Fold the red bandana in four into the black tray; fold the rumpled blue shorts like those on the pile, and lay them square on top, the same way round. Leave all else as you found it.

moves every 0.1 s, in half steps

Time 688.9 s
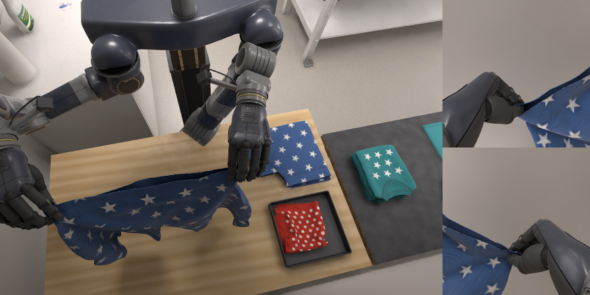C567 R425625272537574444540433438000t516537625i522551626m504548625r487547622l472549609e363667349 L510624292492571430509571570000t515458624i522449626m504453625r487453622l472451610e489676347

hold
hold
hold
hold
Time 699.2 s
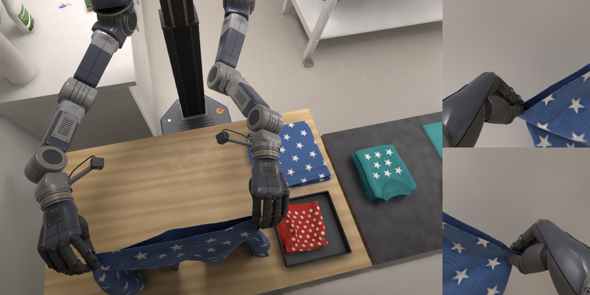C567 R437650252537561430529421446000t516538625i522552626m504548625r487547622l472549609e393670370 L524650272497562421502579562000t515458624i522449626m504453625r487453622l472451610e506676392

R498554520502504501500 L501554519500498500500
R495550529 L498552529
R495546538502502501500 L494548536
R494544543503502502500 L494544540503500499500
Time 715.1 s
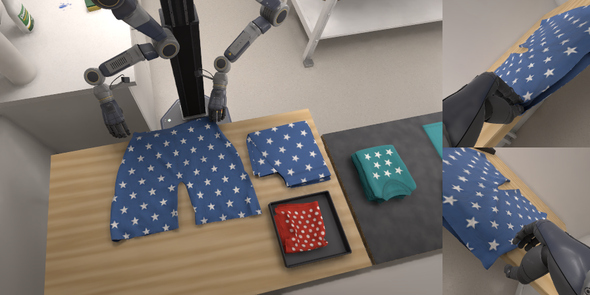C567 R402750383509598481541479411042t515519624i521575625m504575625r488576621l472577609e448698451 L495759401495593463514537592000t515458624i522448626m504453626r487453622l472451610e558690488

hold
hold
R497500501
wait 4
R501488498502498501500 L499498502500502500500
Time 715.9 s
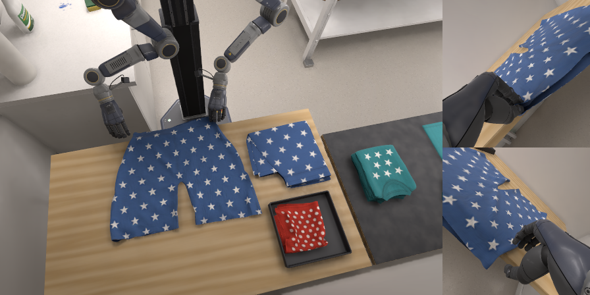C567 R402750382509598481542479411042t515519624i521575625m504575625r488576621l472577609e448698451 L495759401495593463514537592000t515458624i522448626m504453626r487453622l472451610e558690488

R504474493503496502500 L499498502500506500500
R509458489505492503500 L499498502502508501500
R516446484505488503500 L499498502503510499500
R528436474507482504500e477510501 L500498500504514497500
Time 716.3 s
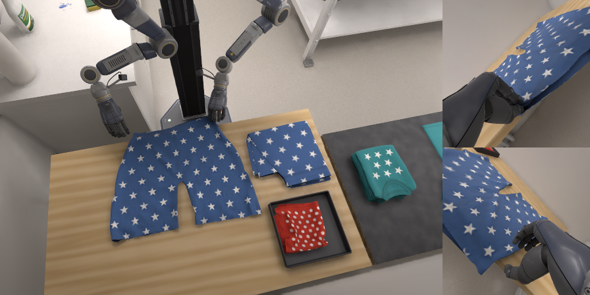C567 R404742380508599485547483413042t515519624i521575625m504575625r488576621l472577609e445699452 L495759401493593465519536591000t515458624i522448626m504453626r487453622l472451610e560689488

R539432467507478504500 L500498500505516498500
R554442461507476504500 L500500500505516498500
R566454459505472503500 L500500500505514498500
R574464461503472502500 L499498502505512498500
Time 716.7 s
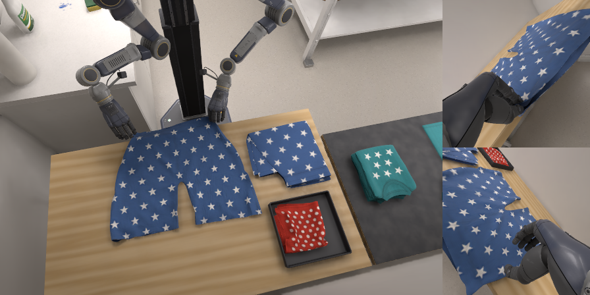C567 R415729372507599492563490423042t515519624i521575625m504575625r488576621l472577609e436702452 L495759400490595470530532590000t515458624i522448626m504452626r487453622l472451610e563687486

R578470463502474501500 L499496502503512499500
R581474465502476501500 L499498502503512499500
R581478465501476503500 L500498500505510498500
R581480465501478503500 L499498502505510498500
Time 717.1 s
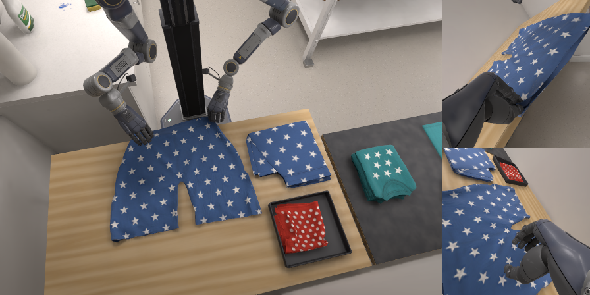C567 R431724365506600495575492435042t515519624i521575625m504575625r488576621l472577609e423705448 L495758401488596473537529588000t515458624i522448626m504452626r487453622l472451610e567685481

R583484466502478501500 L499500502504510497500
R583488466500476500500 L500500500504508497500
R583490466500476500500 L499498502504508497500e513492482
R582492464500476500500 L499498502504510497500
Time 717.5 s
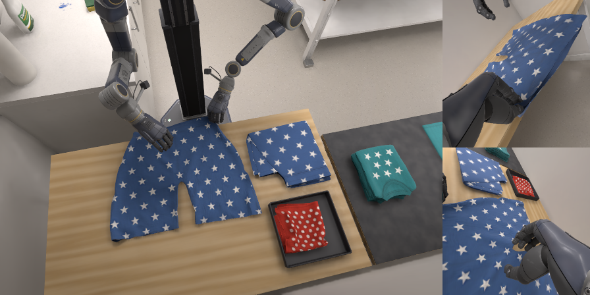C567 R449721357504600497586495449042t515519624i521575625m504575625r488576621l472577609e407704434 L495758400488597477543526587000t515458624i522448626m504452626r487453622l472451610e571684476

R582494464500476500500e450474401 L499498502503512499500e513492480
R583498462500476500500 L500498500503512499500
R582498461499476502500 L499498502504510497500e514490476
R583498459499476502500 L499498502504510497500
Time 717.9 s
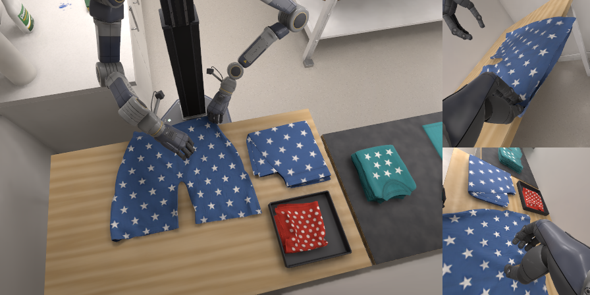C567 R468721349503600499594497466042t515519624i521575625m504575625r488576621l472577609e400698411 L494758400488597481551523583000t515458624i522448626m504452626r487453622l472451610e574681471

R583500459500476500500 L499498502503512499500
R582500461500476500500 L500498500501512498500e513488473
R582500461498476499500 L500498500502512497500e511490476
R583502459498478499500 L499498502504512497500
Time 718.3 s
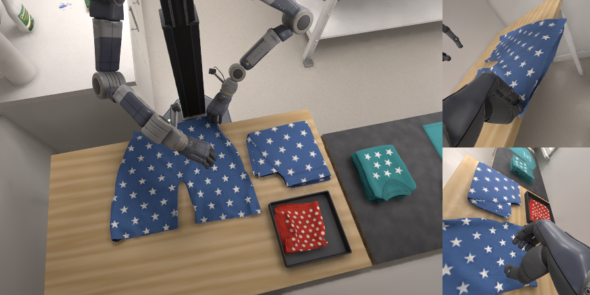C567 R488721339500600500599500486042t515519624i521575625m504575625r488576621l472577609e408687392 L494758400488598484559520578000t515458624i522448626m504452626r487453622l472451610e576679465

R580504460500478500500 L499498502503512499500e507490479
R571504464500480500500 L499498502501510498500e501496494
R560504472498482499500 L499498502501508498500e500500500
R541504480498488499500 Le501500498
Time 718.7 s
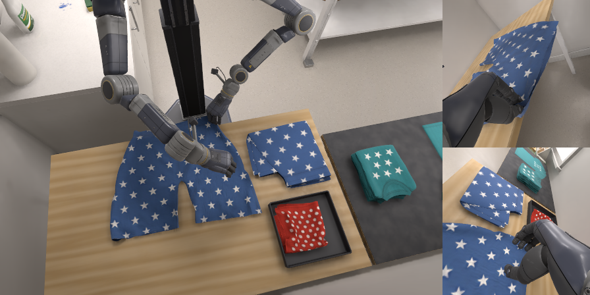C567 R504723331499600501600501501042t515519624i521575625m504575625r488576621l472577609e423676380 L494758400488598486565518574000t515458624i522448626m504452626r487453622l472451610e577678463

R526502487498492499500 L499498502500504500500e500500496
R512500495
hold
hold
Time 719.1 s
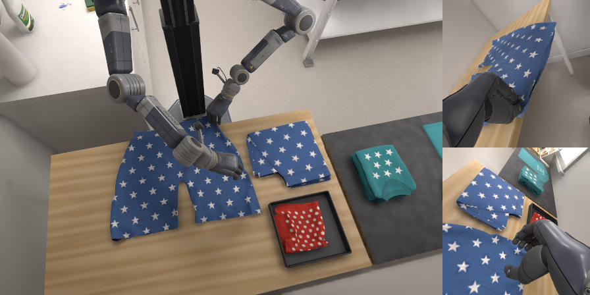C567 R508723329499600500600501505042t515519624i521575625m504575625r488576621l472577609e428673379 L494758400488598487566518573000t515457624i522448626m504452626r487453622l472451610e578678463

hold
hold
hold
R496498503 L496500503
hold
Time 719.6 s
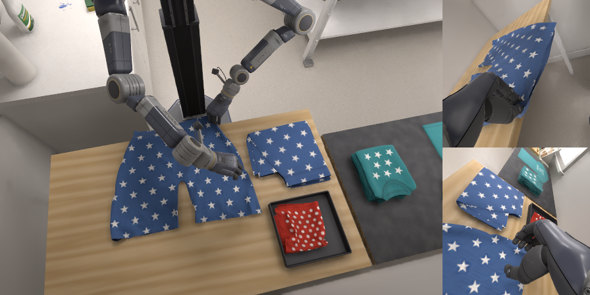C567 R508723329500600500600500505042t515519624i521575625m504575625r488576621l472577609e427673379 L494758400488598487566518573000t515458624i522448626m504452626r487453622l472451610e577678463

L496500503
hold
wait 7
L497498505 B501500501
L495498509 B503500502
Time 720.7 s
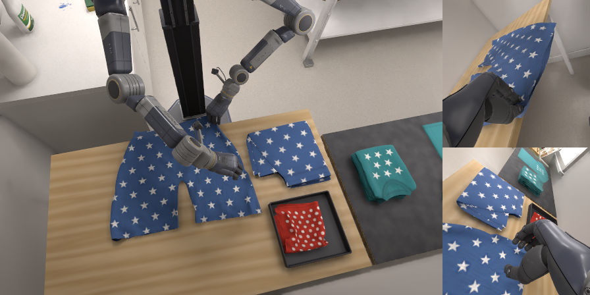C567 R508723329500600500600500505042t515519624i521575625m504575625r488576621l472577609e427673379 L494758400488598487566518573000t515458624i522448626m504452626r487453622l472451610e577678463

L492500509 B505500503
L491500511501502498500 B507501503
L489500515 B508501504
L489500519500504500500 B510501505
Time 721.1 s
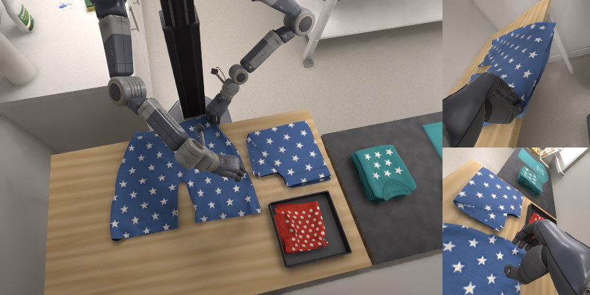C567 R510723327500600500600500506042t515519624i521575625m504575625r488576621l472577609e429673376 L494758400489598487566517573000t515458624i522448626m504452626r487453622l472451610e577679463

L487498523 B511501506
L485498523500504500500 B512501507
L484500525 B513501508
L483500527502504501500 B515501508
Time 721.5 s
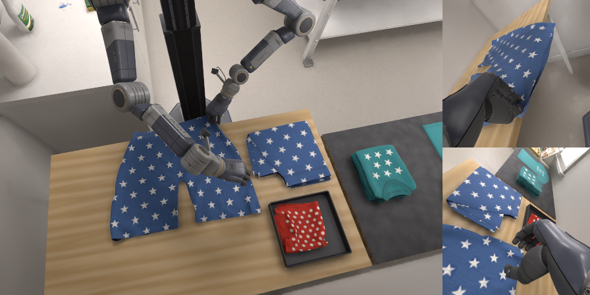C567 R514723323500600500600500508042t515519624i521575625m504575625r488576621l472577609e433673370 L494758400488598487566518573000t515457624i522448626m504452626r487453622l472451610e578680464

L483498527 B515501508
L482500529500504500500 B515501508
L482500529500504500500 B516501509
L481498530500504500500 B517501509
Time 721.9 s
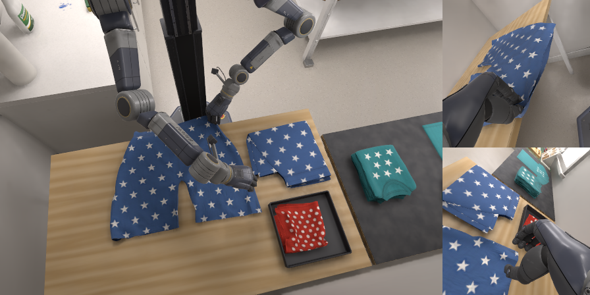C567 R521723318500600500599500511042t515519624i521575625m504575625r488576621l472577609e438673363 L494758400488598487566518573000t515458624i522448626m504452626r487453622l472451610e578681464

L481498530500504500500 B516501509
L482500529500504500500 B515501509
L482500529500504500500 B515501509
L482500529501504498500 B515501508
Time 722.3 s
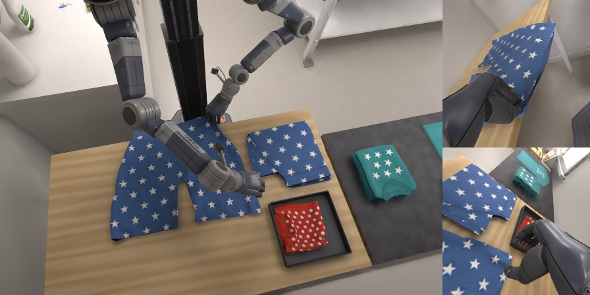C567 R527723313500600500599500514042t515519624i521575625m504575625r488576621l472577609e443673355 L494758400488598487566518573000t515458624i522448626m504452626r487453622l472451610e578682465

L484500525501504498500 B514501507
L485500523 B513501507
L486500522500502500500 B512501507
L487498520500504500500 B511501506
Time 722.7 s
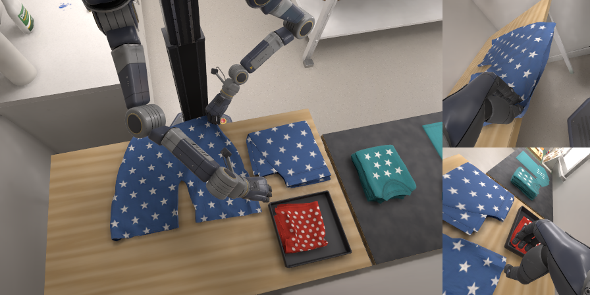C567 R532723308499600500599501516042t515519624i521575625m504575625r488576621l472577609e447673349 L494758400489599487566517573000t515458624i522448626m504452626r487453622l472451610e578683465

L489498519 B509501505
L491500516 B507500504
L493500512 B506500503
L492500509500502500500 B504500502
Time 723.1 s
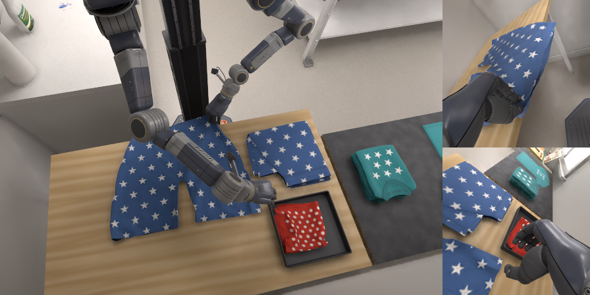C567 R535723306499600500599501517042t515519624i521575625m504575625r488576621l472577609e449673346 L494758400488598487566517573000t515458624i522448626m504452626r487453622l472451610e578683465

hold
hold
hold
hold
